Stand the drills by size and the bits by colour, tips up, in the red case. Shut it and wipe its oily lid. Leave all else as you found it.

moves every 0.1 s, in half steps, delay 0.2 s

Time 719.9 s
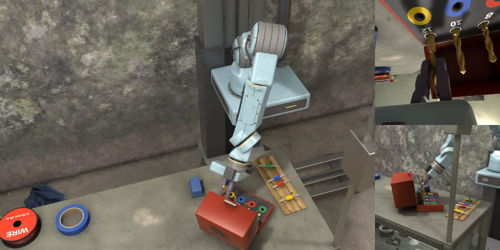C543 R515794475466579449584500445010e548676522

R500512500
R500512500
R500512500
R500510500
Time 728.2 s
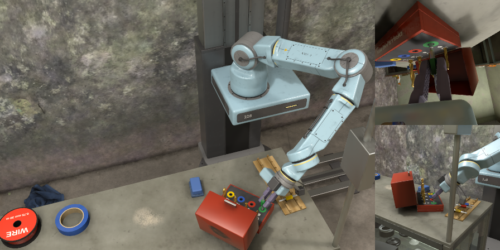C543 R545798468441574467548500413012e619715537

R500512500
R500510500
R500510500
R500510500
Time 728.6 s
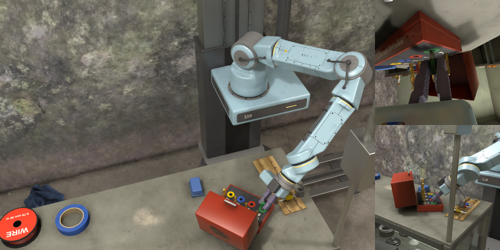C543 R545800468441574467548500413012e619717536

R500508500
R500504500
hold
hold
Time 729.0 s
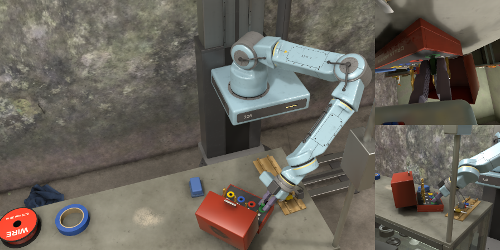C543 R545802468441574467549500413012e619718535

R500500500500500500510
R500500500500500500505
hold
hold
R502496502
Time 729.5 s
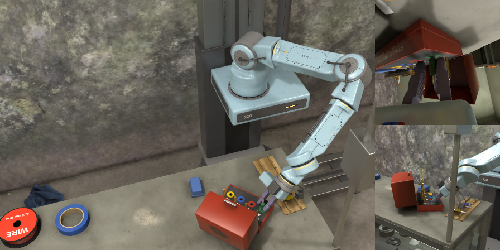C543 R545802468441574467549500413017e619718535

R504490501
R511480505502500498500
R520470509505500491500
R523468517509502480500
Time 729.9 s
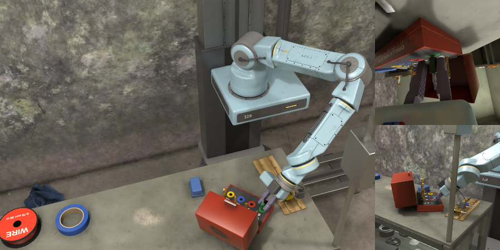C543 R546801468441574468548500413017e619716537

R522478525514502470500
R520490529521502461500
R521498531525502452500e405402469
R519506534527502448503
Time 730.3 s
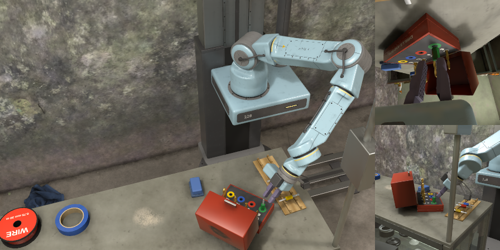C543 R551795472455586475548499412017e609697535

R519510536527502446500
R517512536527504446500
R517512534527504446500
R517512534527502446500
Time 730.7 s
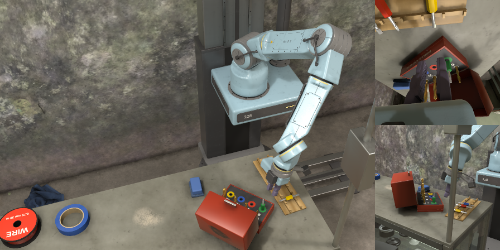C543 R555796480491599494545498411017e585683527

R517510534527502446500
R517512534529502445500
R517516534529502445500
R515516532525502448500
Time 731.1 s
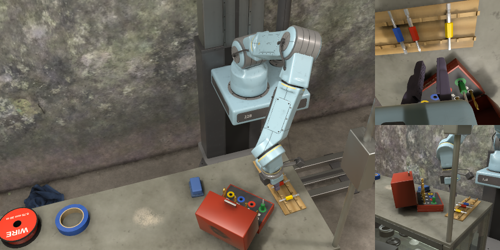C543 R559798487531594513543498410020e563683519

R512518531523502452500
R510518525519502463500
R508516515513502476500
R505510507506500487500
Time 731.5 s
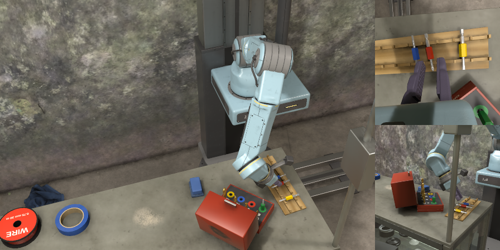C543 R562801493562574527541500409020e546691512

R501506504
hold
hold
R500502500
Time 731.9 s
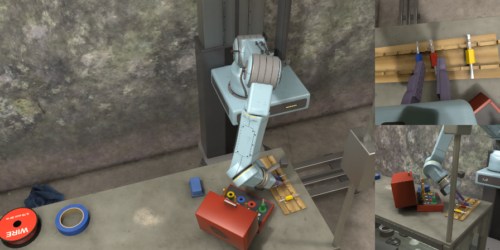C543 R563803495568567530541500409020e543694510

hold
hold
R504508501500498500500
R508516501500496500500
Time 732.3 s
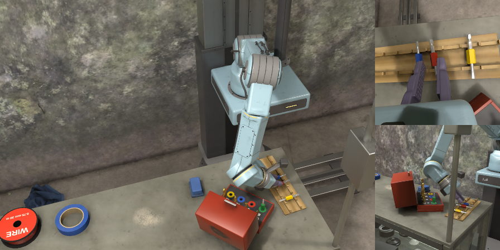C543 R563803495568567530541500409020e543694510

R510520503
R511520505500498500500e513518492
R509518505
R507514503
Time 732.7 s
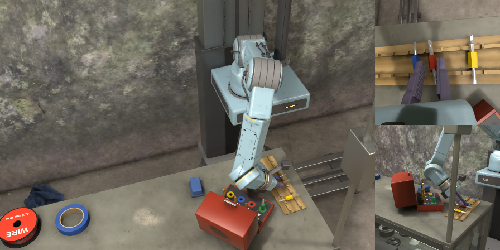C543 R565807496567567532543500410020e545698509

R503508504
R501504506500500500479
R499502504
hold
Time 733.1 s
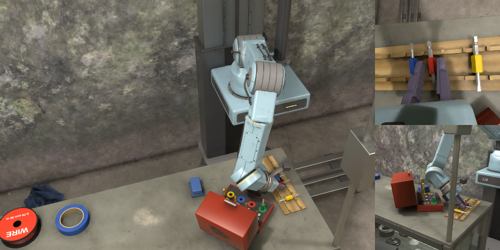C543 R566809497567567532543500410019e546699508

hold
hold
hold
hold
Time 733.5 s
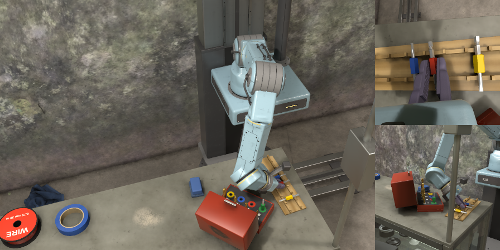C543 R566809497567567532543500410012e546699508

R500494500
R500486500
R495474497497500505500
R491466493494498513500
R484464486489498524500
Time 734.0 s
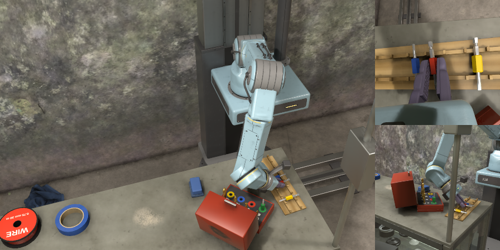C543 R565806497566568531543500410012e546696509

R475468477483498535500
R468474472478498544500
R463480469475498550500
R461484469471498555500
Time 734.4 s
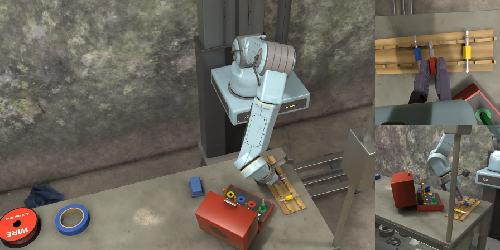C543 R560799492547585523545499410012e556685516

R461486469471498555500
R463488469473498554500
R463488467473498552500
R461488467473498554500
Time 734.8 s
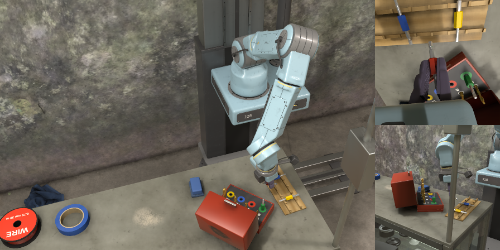C543 R552796485509600504546499411012e574680524

R459488467473498554500
R463490469471498555500e605554527
R463492469471498553500e607572525
R465496471475498548500e598584520
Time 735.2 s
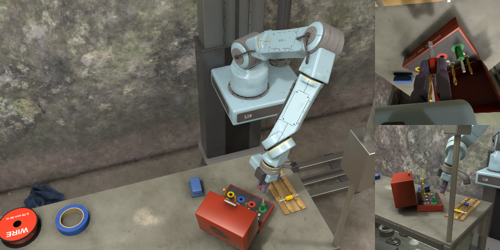C543 R543794479470594484548500412012e594686530

R470500476480498541500e581588515
R479506483484498531500e556574510
R488508490491500520500e533552505
R493508495495500509500e516528502
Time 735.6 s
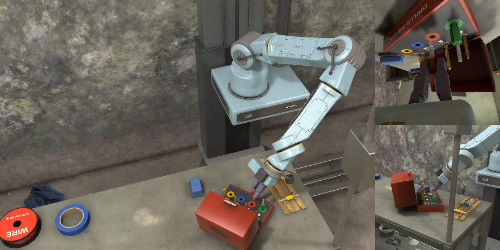C543 R537793473444577469549501413012e611703533

Re504510499
hold
R500502500
hold
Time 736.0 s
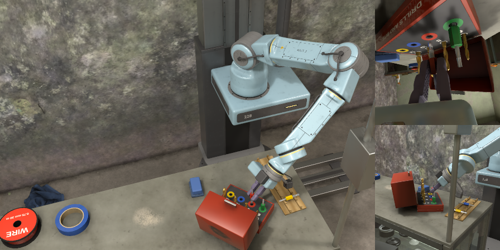C543 R536795473441574467549501413012e612706533

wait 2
R500504500500502500500
R500510500498504500500
R500512500
R500510502
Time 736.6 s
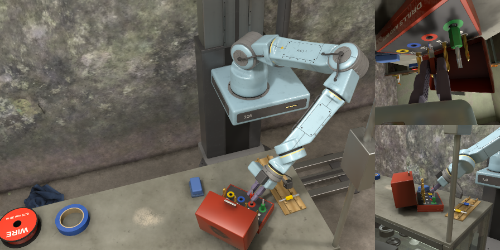C543 R536795473441574468548501413012e613708533

R498510500
R500512500
R500512500
R500512500
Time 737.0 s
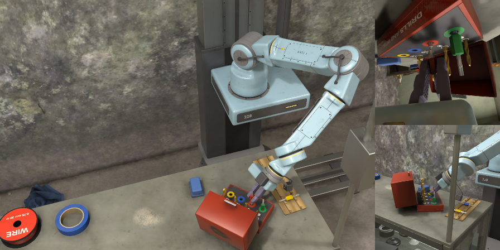C543 R536798473441574468548500412012e613710532

R500512500
R500510500
R500510500
R500510500
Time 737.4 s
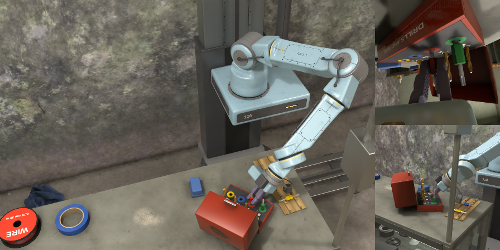C543 R536800473441574468548500412012e613711532

R500508500
hold
hold
R500502500500500500510
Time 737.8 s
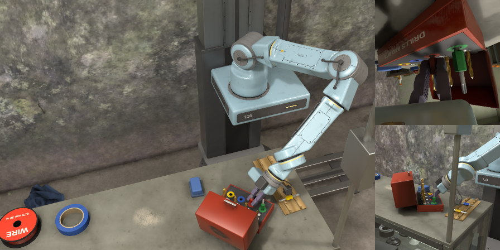C543 R536802473441574468548500412012e613712531

R500502500500500500505
hold
hold
R500492502
